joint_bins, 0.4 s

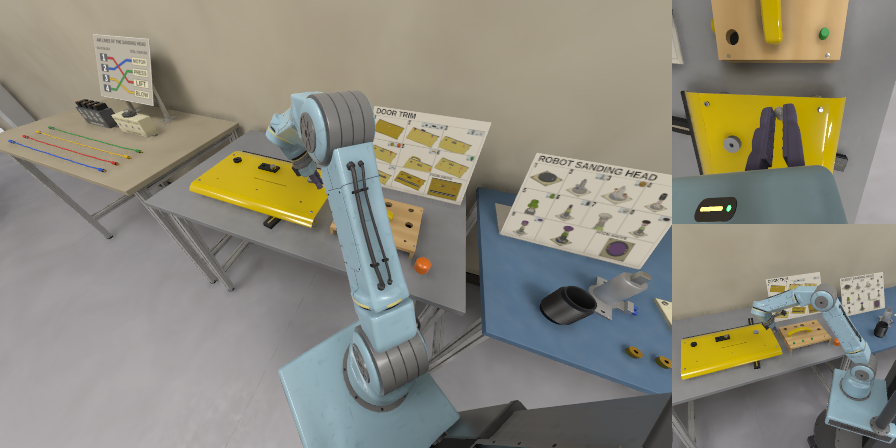R joints 8 33 6 87 -55 94 -71, 558 -108 142, -27 -37 -89, -77 63 -3, 10. Torso joints 428. Head -30 47. Camera 9 145 595, 59 -34 -73, -50 -87 0

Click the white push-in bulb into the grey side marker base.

100 166 101 71 70 186 73 0 128 128 128
